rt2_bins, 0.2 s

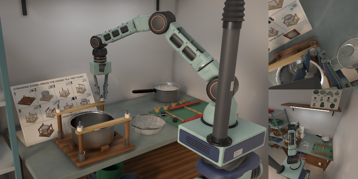R 591 238 1049, 2 -2 -100, -15 -99 2, 23. Base. Camera -652 916 1551, 77 -55 -32, -58 -82 1

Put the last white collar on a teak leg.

0 128 128 125 128 128 128 255 128 128 128
